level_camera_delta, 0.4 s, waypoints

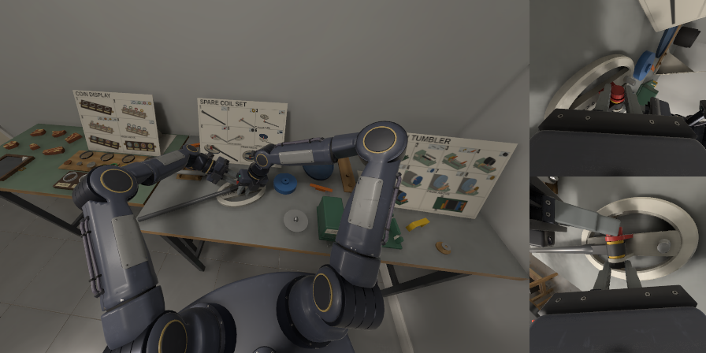R -89 599 432, -45 89 0, 86 43 27, 25. L -118 600 494, 81 58 -7, 59 -79 19, 24. Base. Camera 649, 0 76 65, 100 0 0

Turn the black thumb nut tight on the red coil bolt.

R502502500490501531475 L500500500500500500476 B500500500
